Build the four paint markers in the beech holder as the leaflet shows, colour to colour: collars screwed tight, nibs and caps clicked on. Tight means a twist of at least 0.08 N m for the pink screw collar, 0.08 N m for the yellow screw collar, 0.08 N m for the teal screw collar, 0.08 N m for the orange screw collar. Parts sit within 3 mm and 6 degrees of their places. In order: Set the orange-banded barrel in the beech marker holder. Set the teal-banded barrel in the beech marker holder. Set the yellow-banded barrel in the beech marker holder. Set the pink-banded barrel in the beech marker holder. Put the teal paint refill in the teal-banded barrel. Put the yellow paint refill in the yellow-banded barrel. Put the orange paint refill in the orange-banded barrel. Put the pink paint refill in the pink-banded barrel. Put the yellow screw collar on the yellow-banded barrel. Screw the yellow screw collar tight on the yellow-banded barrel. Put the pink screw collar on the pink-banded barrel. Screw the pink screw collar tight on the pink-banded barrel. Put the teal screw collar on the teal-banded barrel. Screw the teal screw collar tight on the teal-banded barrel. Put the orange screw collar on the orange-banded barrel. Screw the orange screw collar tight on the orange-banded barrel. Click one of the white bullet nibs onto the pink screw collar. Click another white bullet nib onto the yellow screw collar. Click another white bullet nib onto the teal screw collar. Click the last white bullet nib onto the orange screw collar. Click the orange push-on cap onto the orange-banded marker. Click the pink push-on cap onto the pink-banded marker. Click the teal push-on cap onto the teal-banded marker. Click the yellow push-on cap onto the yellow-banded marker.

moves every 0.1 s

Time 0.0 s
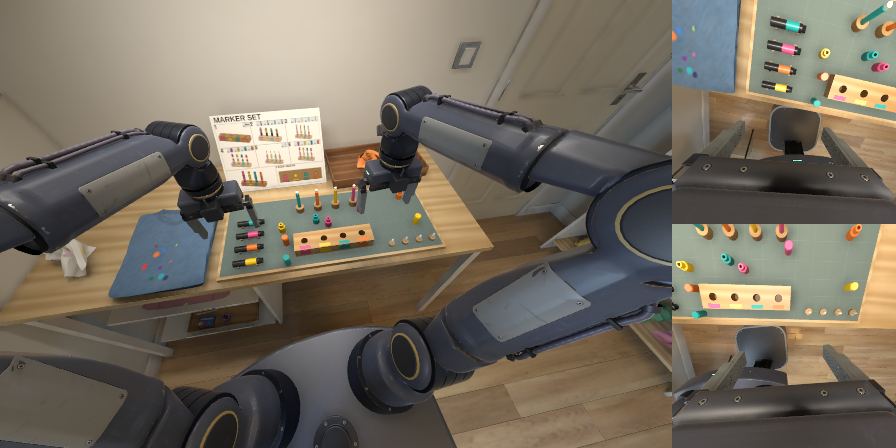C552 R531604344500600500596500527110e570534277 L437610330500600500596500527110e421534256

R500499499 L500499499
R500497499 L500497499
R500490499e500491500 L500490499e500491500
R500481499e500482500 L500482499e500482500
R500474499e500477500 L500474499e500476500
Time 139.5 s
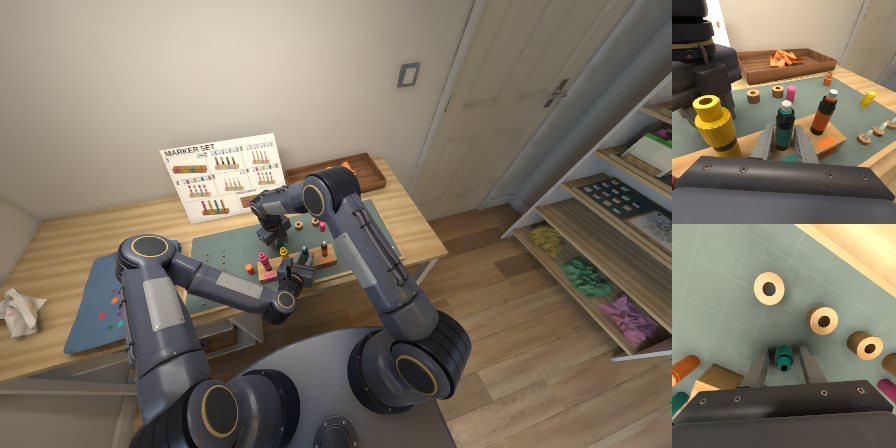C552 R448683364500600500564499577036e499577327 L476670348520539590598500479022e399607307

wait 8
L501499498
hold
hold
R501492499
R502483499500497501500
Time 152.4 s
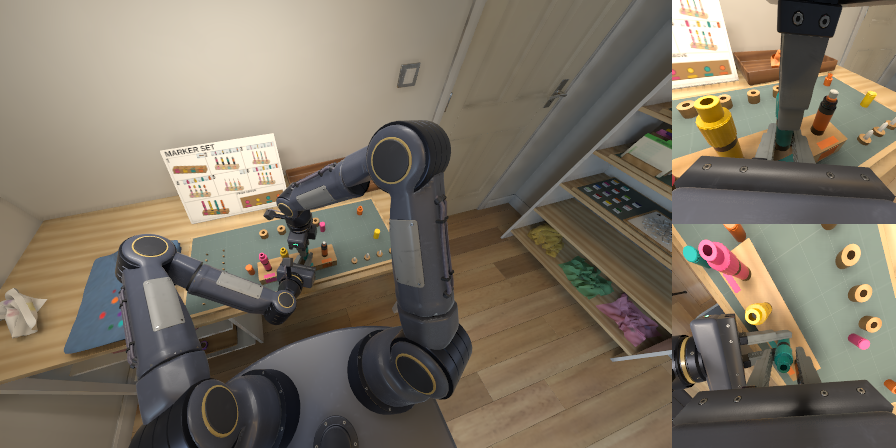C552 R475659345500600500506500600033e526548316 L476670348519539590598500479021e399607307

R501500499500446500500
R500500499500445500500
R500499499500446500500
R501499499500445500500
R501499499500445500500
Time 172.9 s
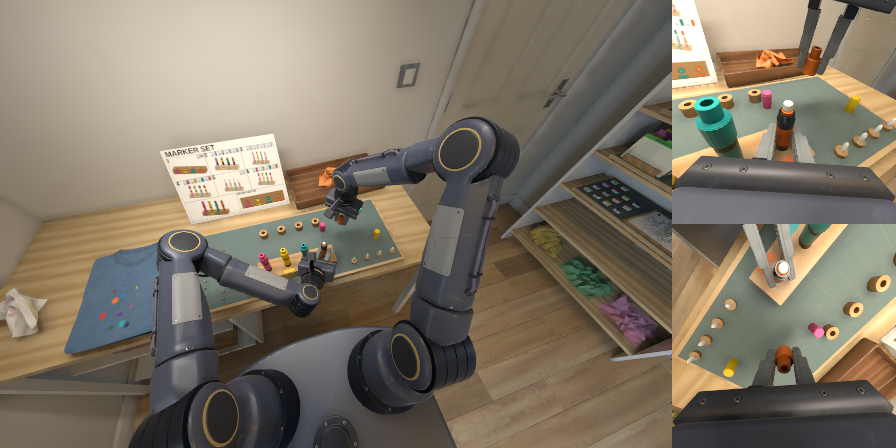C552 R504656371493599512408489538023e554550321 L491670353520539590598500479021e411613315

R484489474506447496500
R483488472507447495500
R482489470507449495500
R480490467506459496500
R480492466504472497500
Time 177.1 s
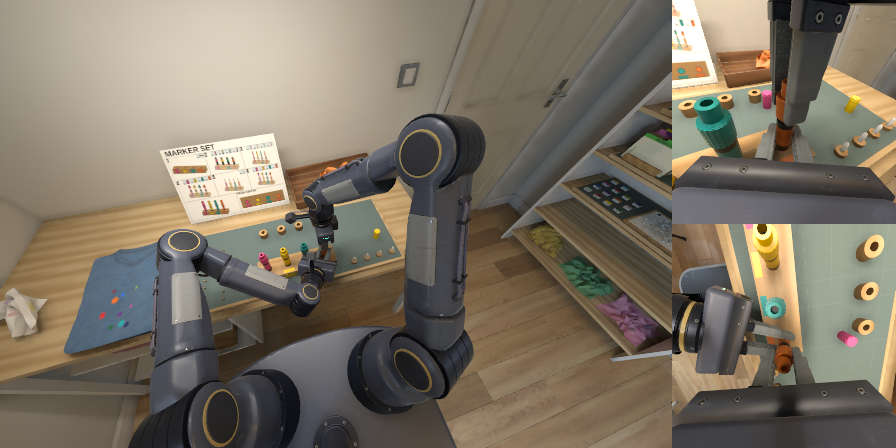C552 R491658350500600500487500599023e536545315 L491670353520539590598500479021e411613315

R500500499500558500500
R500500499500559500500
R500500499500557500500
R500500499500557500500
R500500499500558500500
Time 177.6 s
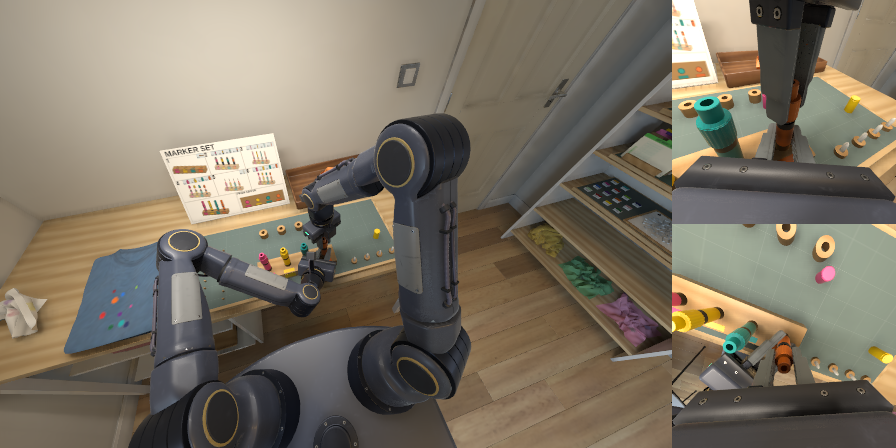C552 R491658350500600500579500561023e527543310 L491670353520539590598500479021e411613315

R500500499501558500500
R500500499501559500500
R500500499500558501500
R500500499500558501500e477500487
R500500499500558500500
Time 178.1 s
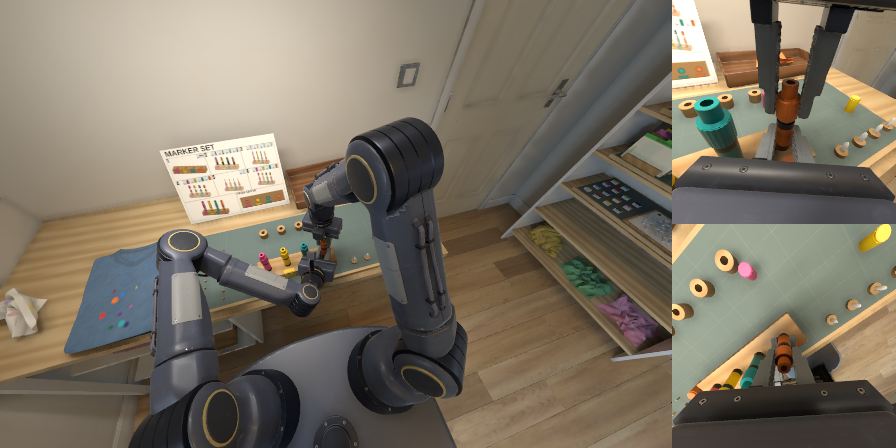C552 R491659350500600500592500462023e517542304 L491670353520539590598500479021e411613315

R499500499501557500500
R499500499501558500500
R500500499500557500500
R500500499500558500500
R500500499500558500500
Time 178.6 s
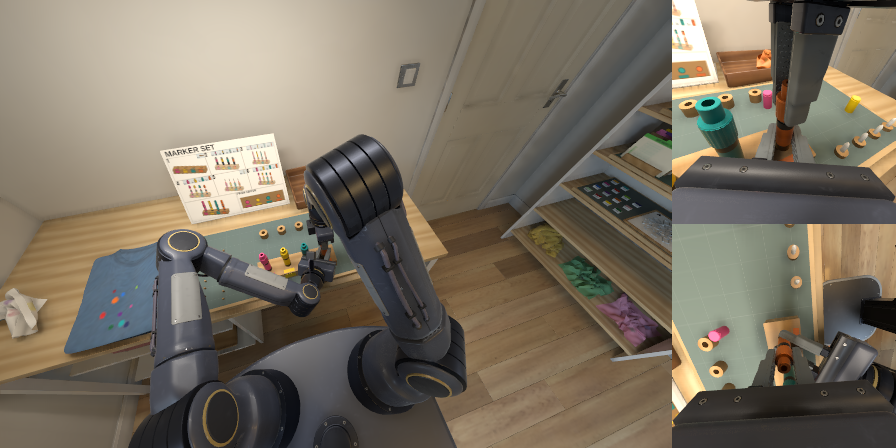C552 R491659350500600499523499403023e505544297 L491670353520539590598500479021e411613315

R500500499501557500500
R500500499501558500500
R500500499500559500500
R500500499500558500500
R500500499501558500500
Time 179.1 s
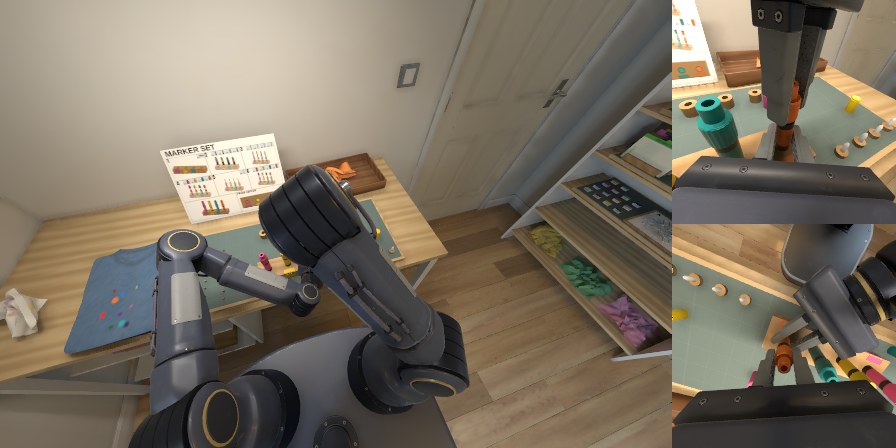C552 R491659350500600499420500440023e493549290 L491670353520539590598500479021e411613315

R500500499501553500510
R500499499500534500500
hold
hold
R501500499
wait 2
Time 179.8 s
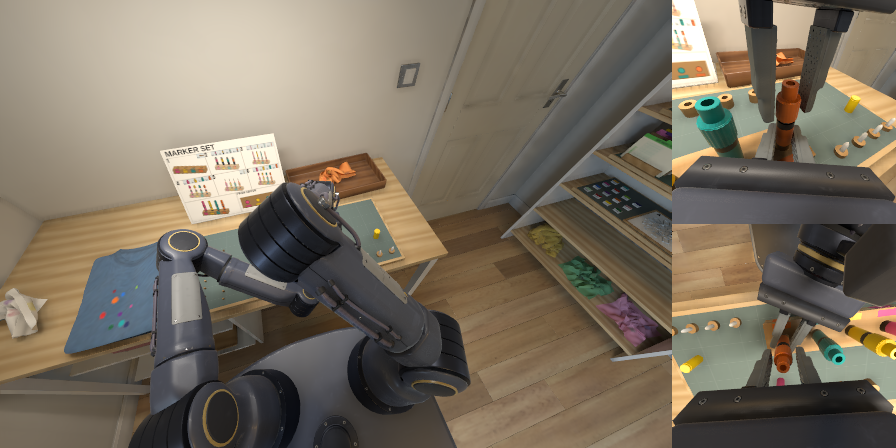C552 R491659350500600499403500476033e488553287 L491670353520539590598500479021e412613315

hold
hold
hold
R501500500
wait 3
R501499499500478500500
R501499499500457500500
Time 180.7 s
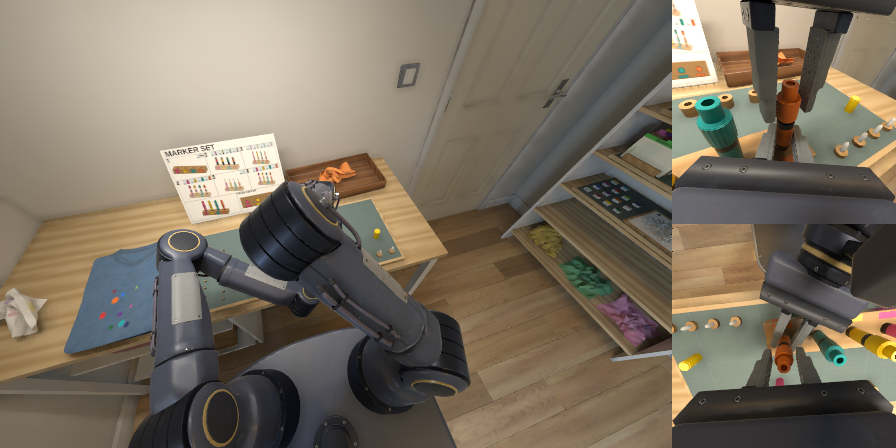C552 R491659350501600499406500466033e489552288 L491670353520539590598500479021e412613315

R501499499500446500500
R501500499500446500500
R501500499500445501500
R500499499500446501500
R500499499500446500500
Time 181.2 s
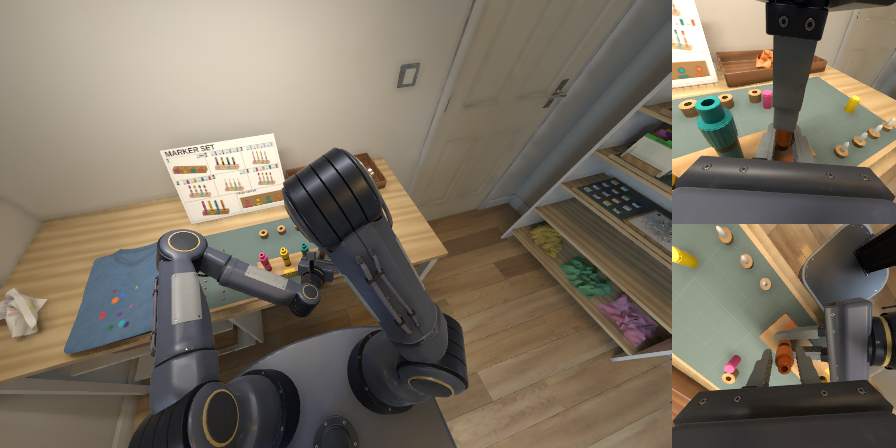C552 R491659350500600500477500403033e501546294 L491670353520539590598500479021e411613315

R500499499500446500500
R501499499500446500500
R501499499500446500500
R501500499500446500500
R500500500500446500500
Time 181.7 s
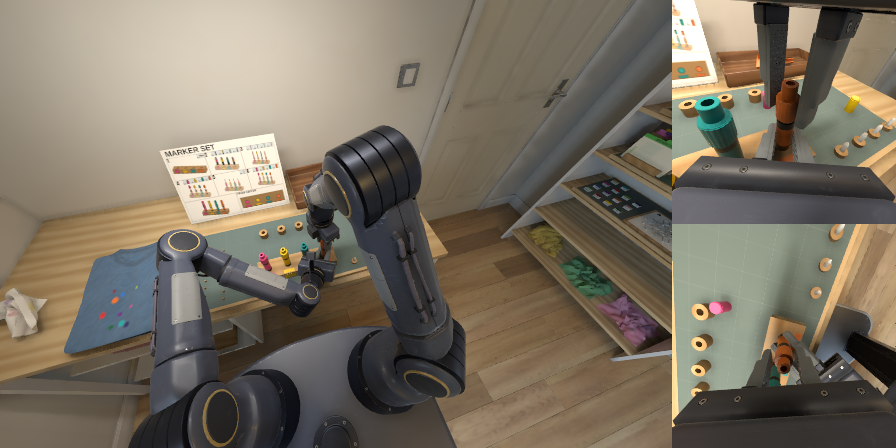C552 R491659350500600500567500426033e512543300 L491670353520539590598500479021e411613315

R500499499500445500500
R500499499500445500500
R501499499500445500500
R501499499500446500500
R500499499500446500500
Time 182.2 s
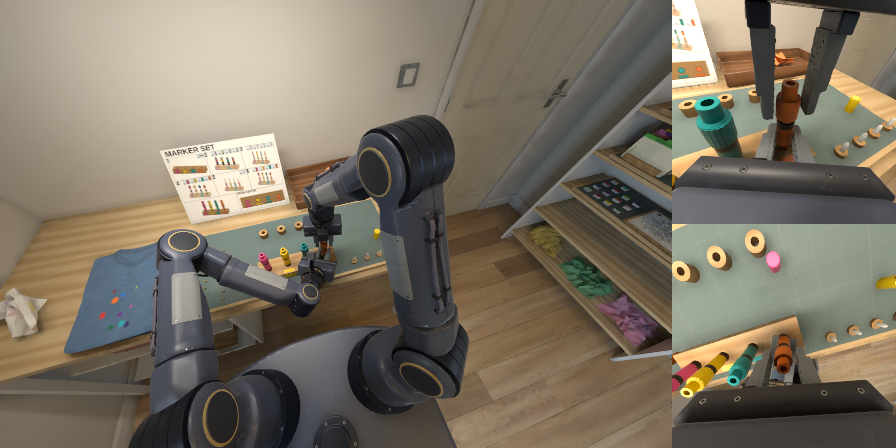C552 R491659350500600500599500516033e522542307 L491670353520539590598500479021e411613315

R500500499500445500500
R500500499500445500500
R501500499500445500500
R501499499500446500500
R500499499500447500500
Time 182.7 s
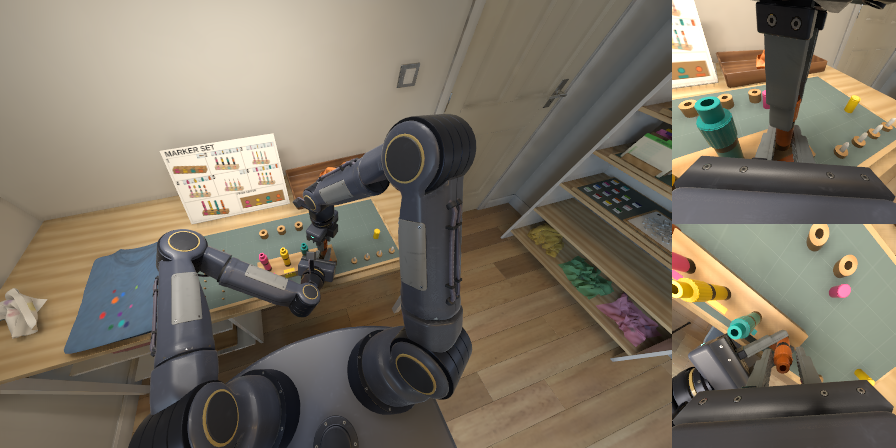C552 R491659350500600500541500591033e531544312 L491670353520539590598500479021e411613315

R500499499500446500500
R500500499500446500500e511505509
R500500499500446500500
R500500499500445500500
R500499499500445500500
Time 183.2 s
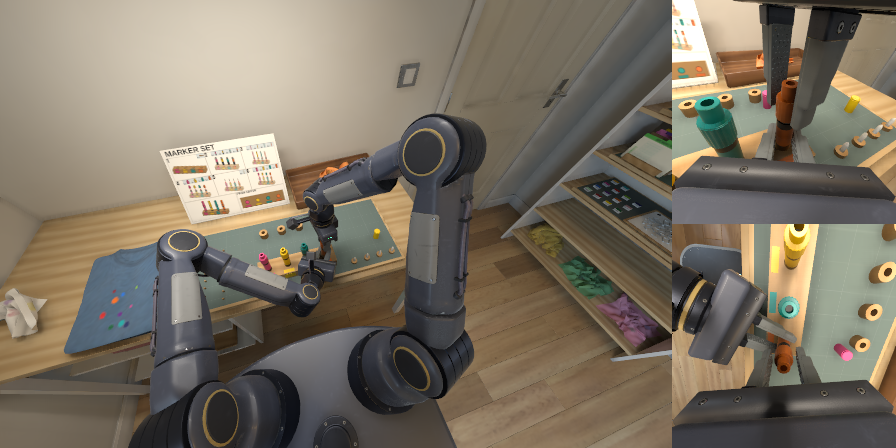C552 R491659350500600500447500585033e538547317 L491670353520539590598500479021e411613315

R500499499500445500500
R500499499500446500500
R501500499500445500500
R500499499501448500500
R500499499500453500486
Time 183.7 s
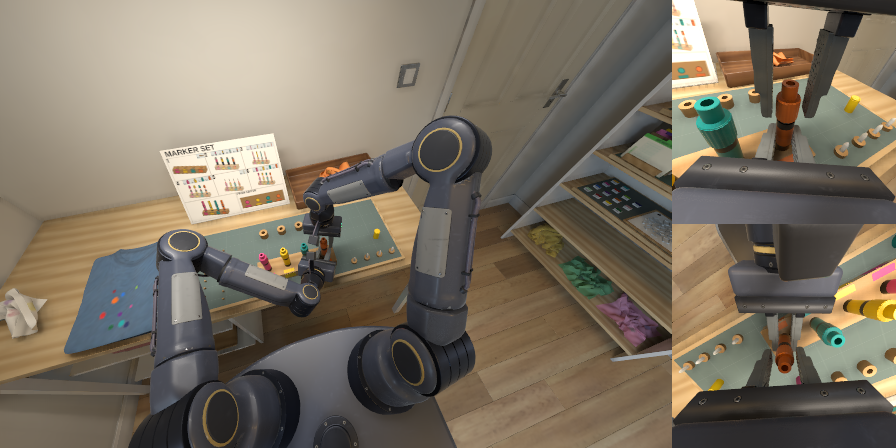C552 R491659350500600500400500503033e545551322 L491670353520539590598500479021e411613315

R500500499500469500500
R501500499500485500500
hold
R500499499500499500500
hold
hold
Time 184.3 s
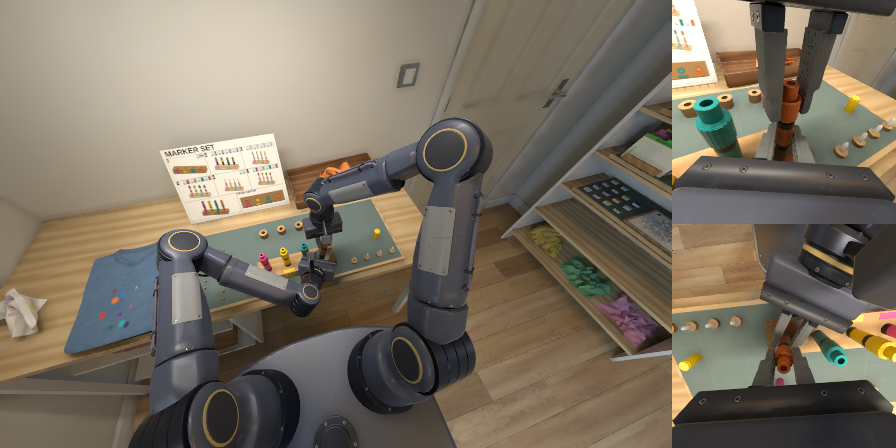C552 R491659350500600500404500473023e547552324 L491670353520539590598500479021e411613315

R500499499500500500496
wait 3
R500499499500522500500
R500499499500544500500
R500499499500555500500
R500499499500555500500
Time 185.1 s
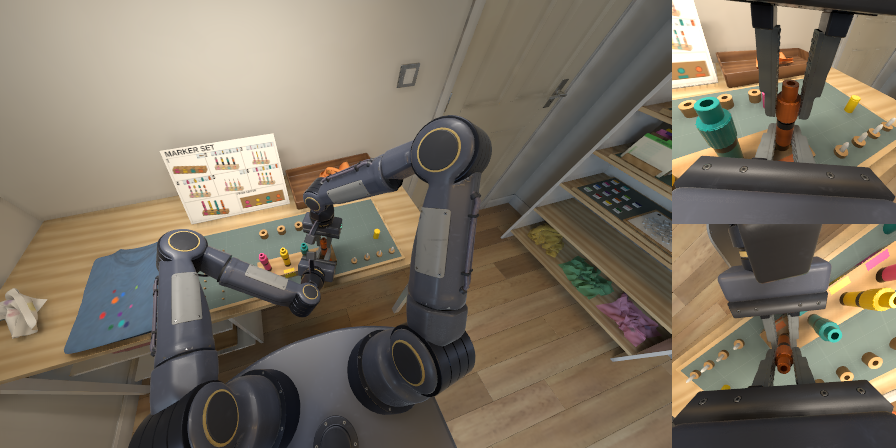C552 R491659350500600499403500523023e544550321 L491670353520539590598500479021e411613315

R500499499501555500500
R500499499501554500500
R500499499500555500500
R500499499500556500500 L500500499
R500499499500556500500
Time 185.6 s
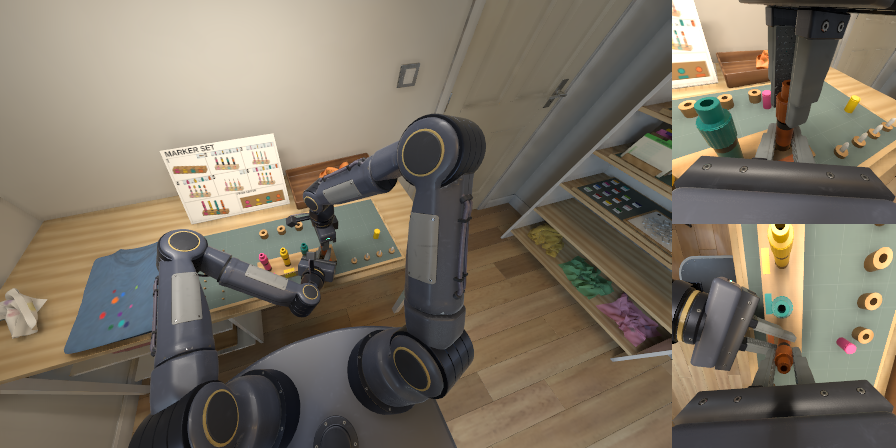C552 R491659350500600500466500594023e537546317 L491670353520539590598500479021e411613315

R500499499500555500500
R500499499500556500500e482495488
R500499499500554500500
R500499499501555500500
R501499499501555500500
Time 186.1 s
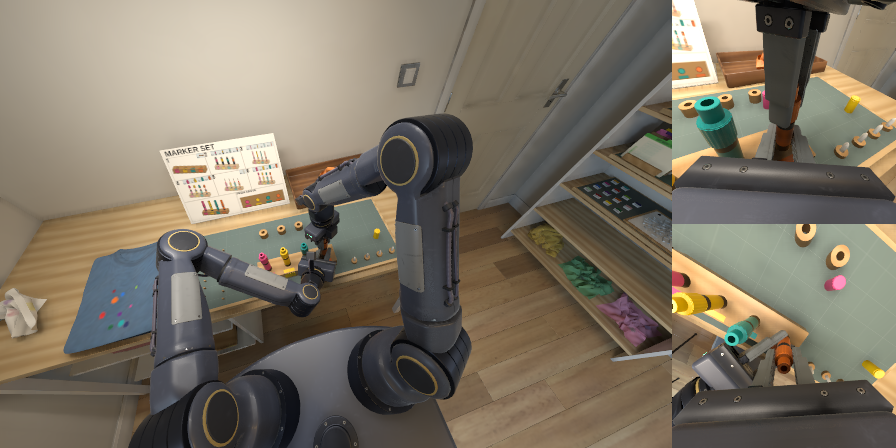C552 R491659350500600500568500574023e529543311 L491670353520539590598500479021e411613315

R501499499500555500500
R501499499500556500500
R500499499500555500500
R500499499500555500500
R500499499500556500500
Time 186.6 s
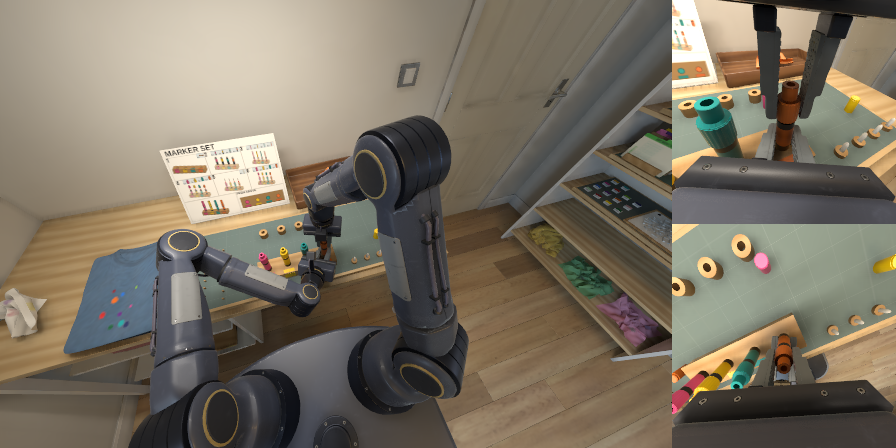C552 R491659350500600500599500483023e520542305 L491670353520539590598500479021e411613315

R500499499500555500500
R500499499500555500500
R500499499500554500500
R501499499500555499500
R501499499500554500500
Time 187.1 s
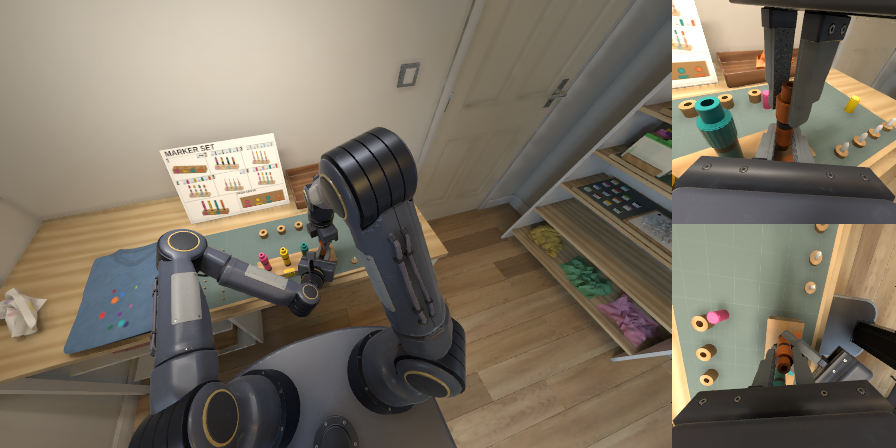C552 R491659350500600500548500412023e509543299 L491670353520539590598500479021e411613315

R501499499500555500500
R501499499500556500500
R500499499500555499500
R500499499500555499500
R500499499500555500500e473512486
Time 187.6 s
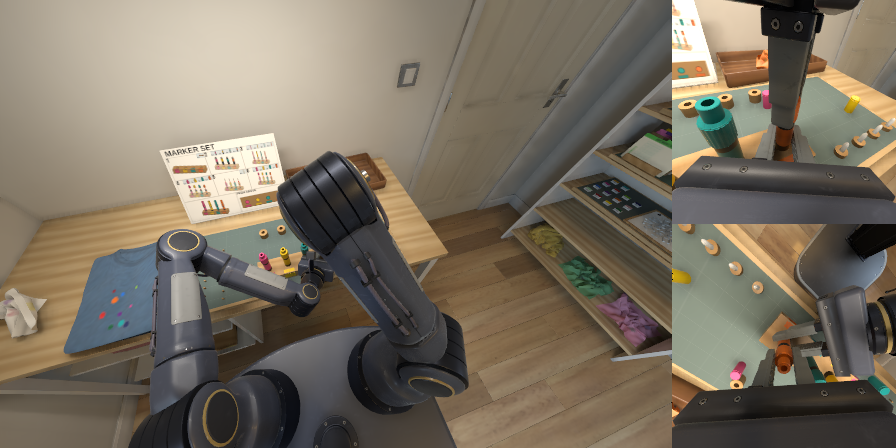C552 R491659350500600499445500417023e498547293 L491670353520539590598500479021e411613315

R501499499500556500500
R501499499500556500500
R501499499500552500510e476517488
R500499499500533500500
hold
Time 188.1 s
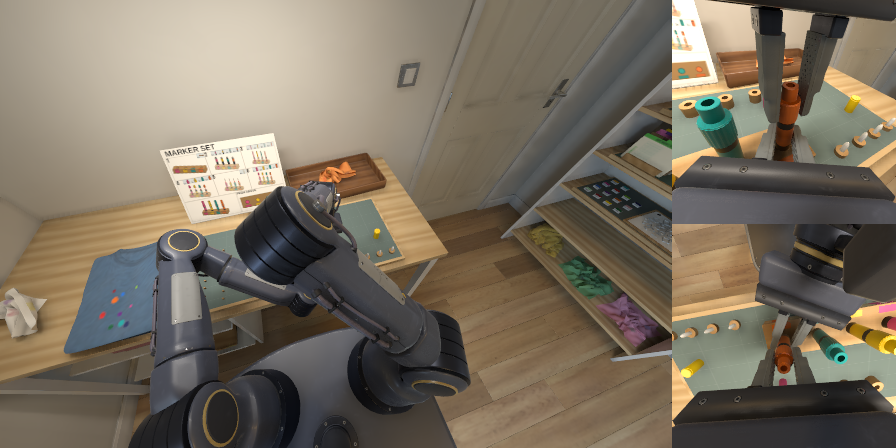C552 R491659350500600500402499482032e486554287 L491670353520539590598500479021e412613315

hold
hold
R501499500
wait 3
R501500499500478500500
R501500499501456500500
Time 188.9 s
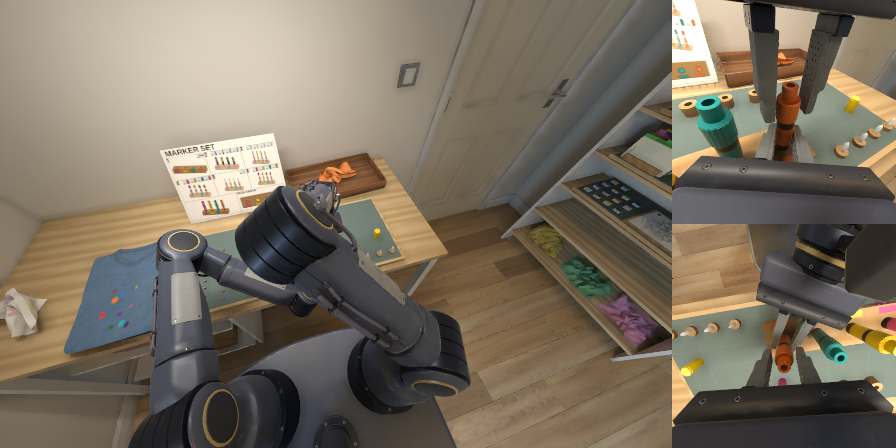C552 R491659350500600499404500471033e487553288 L491670353520539590598500479021e412613315

R501499499501445500500
R501499499500445500500
R500499499500446499500
R500499499500446500500
R500499499500445500500
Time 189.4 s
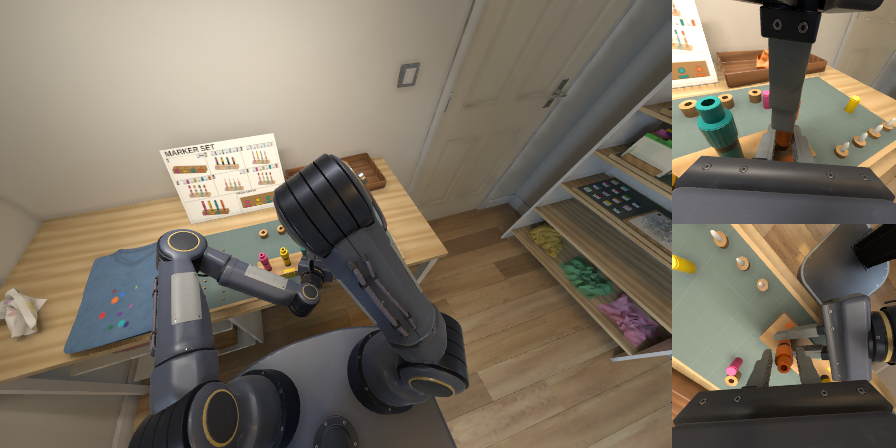C552 R491659350501600500462500408033e499547293 L491670353520539590598500479021e411613315

R501499499500445500500
R501499499500445500500
R501500499500445500500
R500500499500445500500
R500499499500446500500
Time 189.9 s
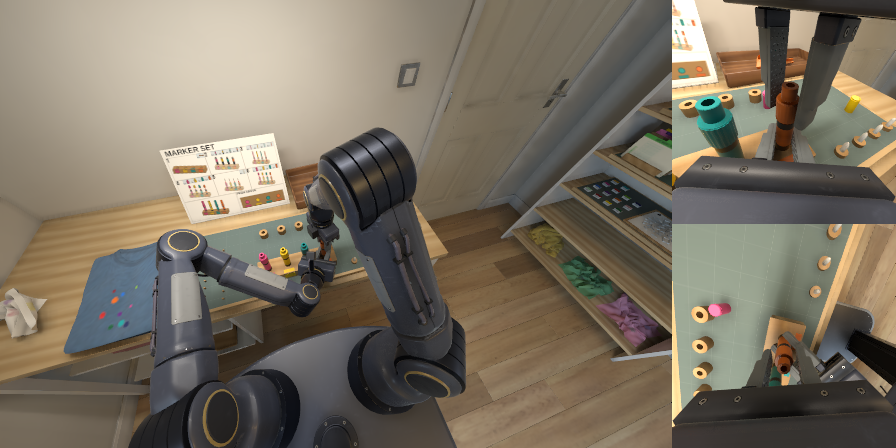C552 R491659350500600500557500418033e510543300 L491670353520539590598500479021e411613315

R501499499500445500500
R501499499500446500500
R500499499500446500500
R500499499500445500500
R500500499500446500500
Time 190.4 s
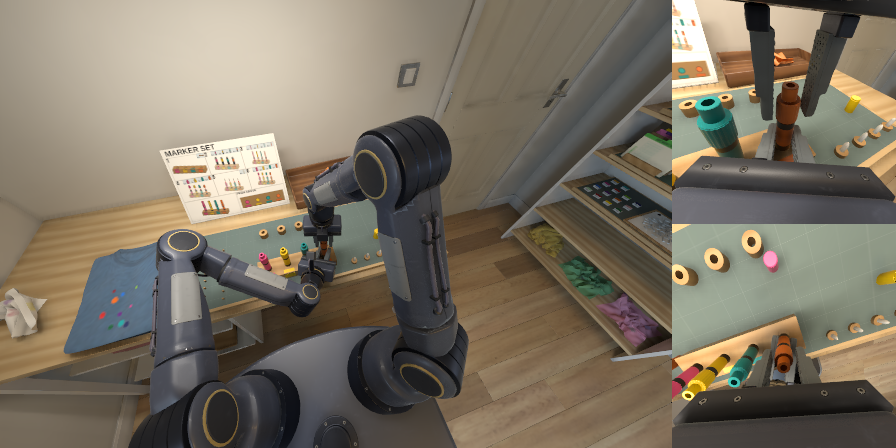C552 R491659350500600500599500513033e521542306 L491670353520539590598500479021e411613315

R501500499500445500500e514502511
R501499499500445500500
R500499499500445500500
R500500499500445500500
R500500499500445500500
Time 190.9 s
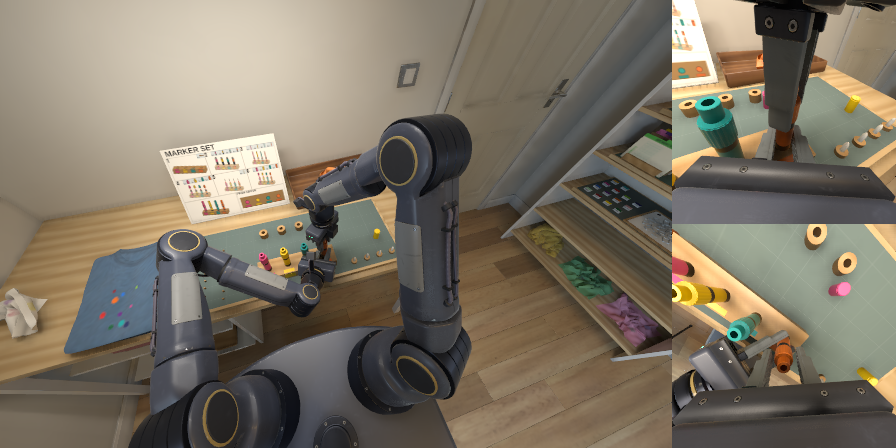C552 R491659350500600500543500590033e529544312 L491670353520539590598500479021e411613315

R500499499500446500500
R500499500500445500500
R501499499500444500500
R501500499500444500500
R500500499501444500500
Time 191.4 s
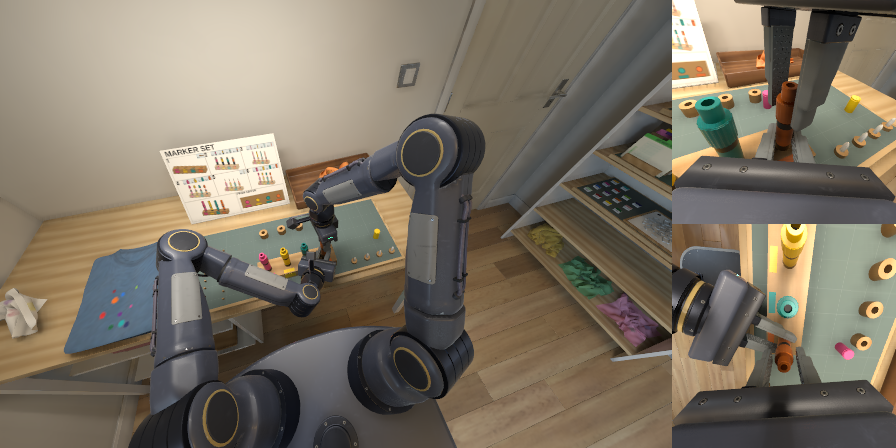C552 R491659350500600499449500586033e538547317 L491670353520539590598500479021e411613315

R500500499501444500500
R500499499500445500500
R500499499500446500500
R500499499500447500500
R501500499500451500486
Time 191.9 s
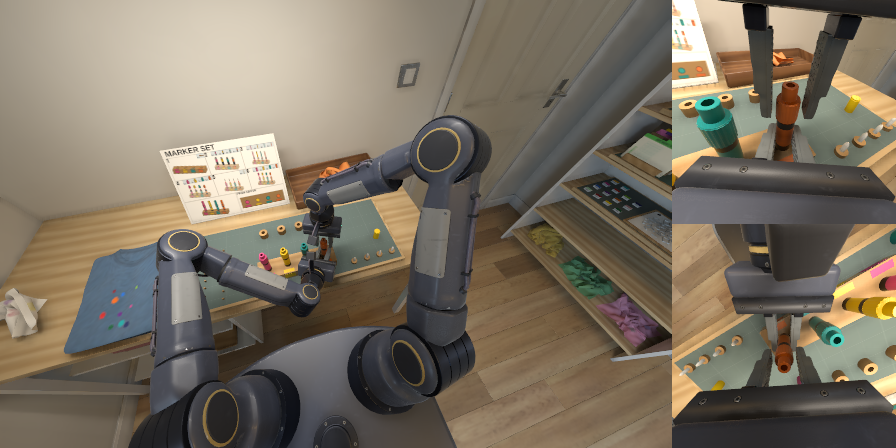C552 R491659350500600500400500505033e544550322 L491670353520539590598500479021e411613315

R501500499500467500500
R500500499500485500500
R499499499500495500500
hold
hold
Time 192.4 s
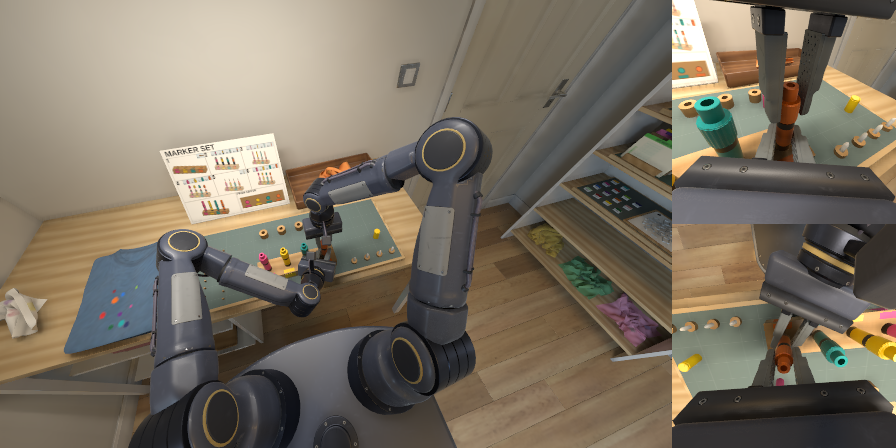C552 R491659350500600500403500474023e546552323 L491670353520539590598500479021e411613315

R501499499500501500496
hold
hold
R500499499500522500500
R500499499500544500500
R500499499500555500500
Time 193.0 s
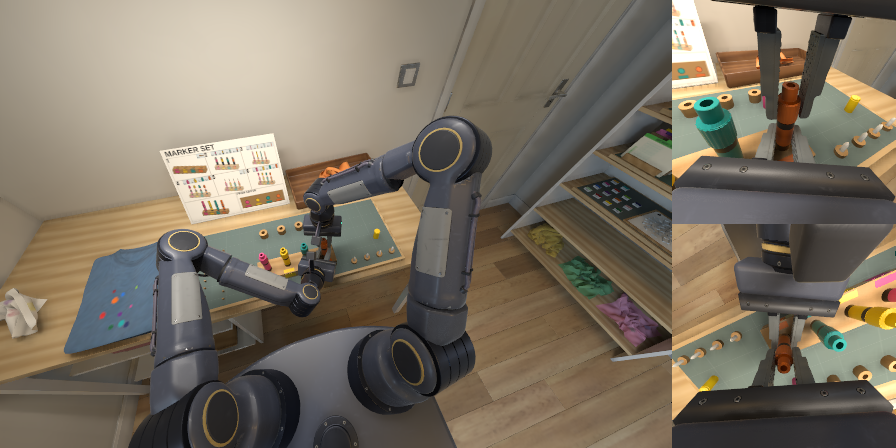C552 R491659350500600500401500515023e545551322 L491670353520539590598500478021e411613315

R500499499500555500500
R500499499500555500500e484492489
R500499499500556500500
R500499499500555500500
R500499499500555500500
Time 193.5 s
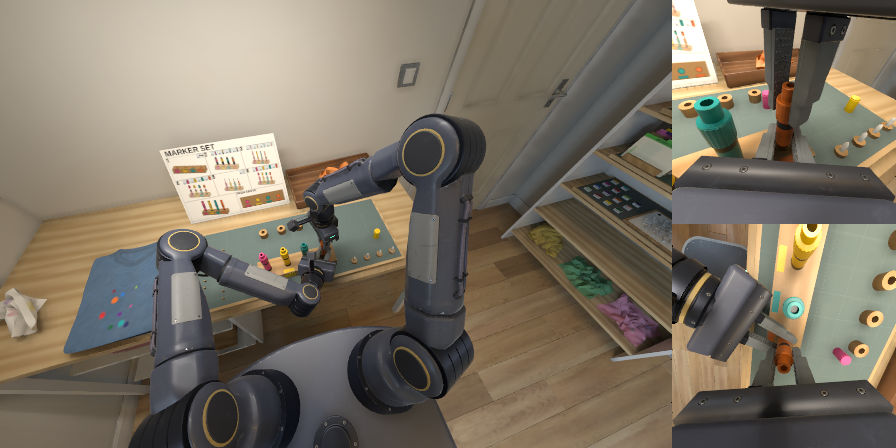C552 R491659350500600499459500591023e537546317 L491670353520539590598500478021e411613315

R500499499501556500500
R500499499501555500500
R500499499500554500500
R501499499500555500500
R501499499500555500500
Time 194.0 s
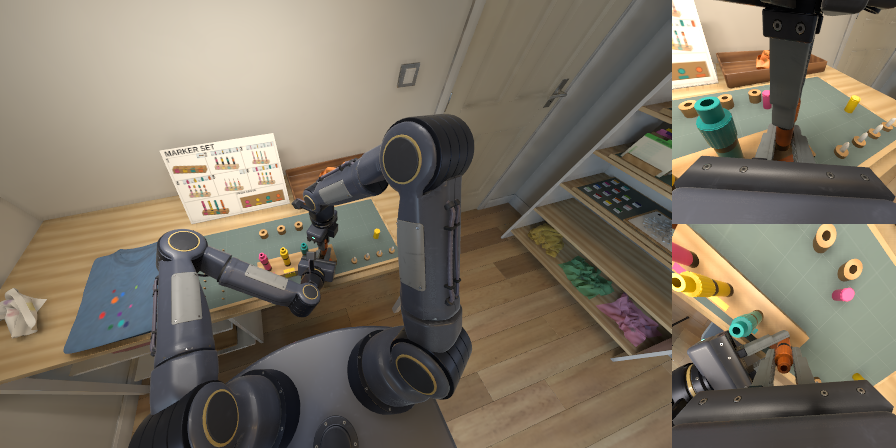C552 R491659350500600500553500585023e530544312 L491670353520539590598500478021e411613315

R500499499500556500500
R500499499500556499500
R500499499500555499500
R500499499500555500500
R501499499501555500500e478499487
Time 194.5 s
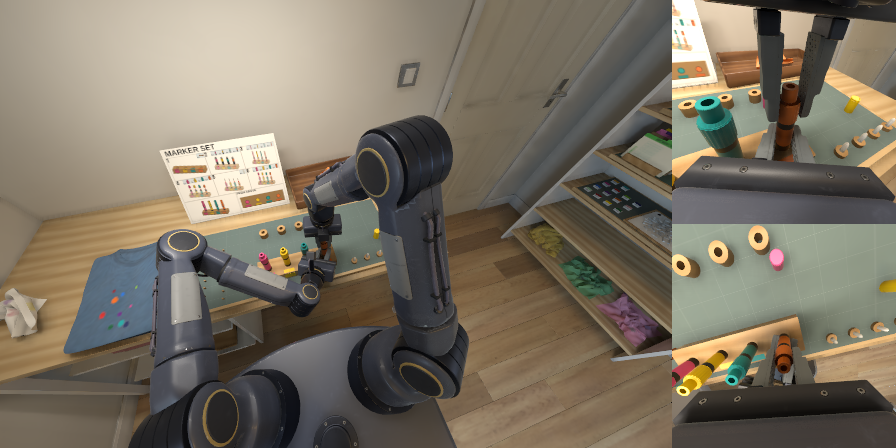C552 R491659350500600500600500500023e521543306 L491670353520539590598500479021e411613315

R501499499501555500500
R500499499500555500500
R500499500500555500500
R501499500500554500500
R501499499500555500500
